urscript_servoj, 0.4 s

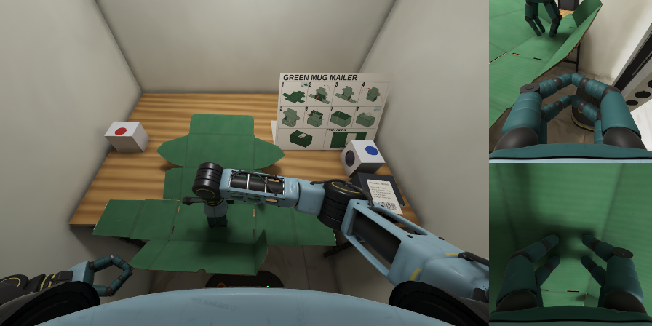R joints 49 2 -81 91 49 -96 81, 334 83 798, 0 0 -100, 100 5 0, 33, tips 19 -25 132, 19 24 132, -19 24 132, -19 -25 132. L joints -56 25 37 103 114 -92 -26, 169 322 810, 26 -89 -37, -96 -28 0, 0, tips 19 6 127, 19 -3 126, -19 -4 126, -19 5 126. Torso joints 694. Base. Head 0 54. Camera 121 1 1385, 58 0 -81, 0 -100 0
servoj([0.8522, 0.0309, -1.4188, 1.5868, 0.8482, -1.6771, 1.4132]) # right
rq_move(180) # right
set_thumb([0.019, -0.025, 0.132]) # right
set_index([0.019, 0.024, 0.132]) # right
set_middle([-0.019, 0.024, 0.132]) # right
set_ring([-0.019, -0.025, 0.132]) # right
servoj([-0.9800, 0.4439, 0.6475, 1.7916, 1.9896, -1.5986, -0.4571]) # left
rq_move(255) # left
set_thumb([0.019, 0.006, 0.127]) # left
set_index([0.019, -0.003, 0.126]) # left
set_middle([-0.019, -0.004, 0.126]) # left
set_ring([-0.019, 0.005, 0.126]) # left
set_torso([0.694])
set_base([0.000, 0.000, 0.0000])
set_head([-0.0006, 0.9477])

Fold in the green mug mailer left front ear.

servoj([0.8363, 0.0349, -1.4347, 1.5672, 0.8347, -1.6466, 1.4056]) # right
rq_move(168) # right
set_thumb([0.018, -0.031, 0.133]) # right
set_index([0.019, 0.023, 0.132]) # right
set_middle([-0.019, 0.027, 0.132]) # right
set_ring([-0.019, -0.024, 0.132]) # right
servoj([-0.9291, 0.4907, 0.6000, 1.7355, 2.0106, -1.6571, -0.4720]) # left
rq_move(254) # left
set_thumb([0.019, 0.008, 0.129]) # left
set_index([0.019, -0.006, 0.127]) # left
set_middle([-0.019, -0.005, 0.127]) # left
set_ring([-0.019, 0.007, 0.127]) # left
set_torso([0.693])
set_base([0.000, 0.000, -0.0001])
set_head([0.0018, 0.9466])
